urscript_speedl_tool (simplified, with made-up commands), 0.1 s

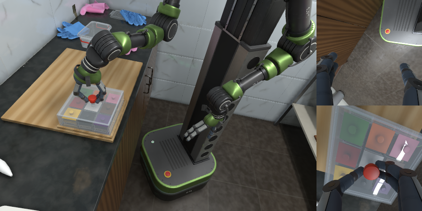R -189 575 574, 0 100 0, 97 0 26, 21, tips 0 -17 144, 12 21 145, -12 21 145. L 281 750 566, -35 93 -15, 85 38 36, 126, tips 0 75 145, 12 -74 147, -12 -74 147. Base. Camera 1537, 9 71 70, 99 -12 0

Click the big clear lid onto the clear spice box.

right: speedl(in_tool([0.000, 0.000, 0.000, 0.00, 0.00, 0.00]), a=5)
right: rq_move(243)
right: set_thumb([0.000, 0.000, 0.000])
right: set_index([0.000, 0.000, 0.000])
right: set_middle([0.000, 0.000, 0.000])
left: speedl(in_tool([0.000, 0.000, 0.000, 0.00, 0.00, 0.00]), a=5)
left: rq_move(0)
left: set_thumb([0.000, 0.000, 0.000])
left: set_index([0.000, 0.000, 0.000])
left: set_middle([0.000, 0.000, 0.000])
set_base([0.000, 0.000, 0.00])
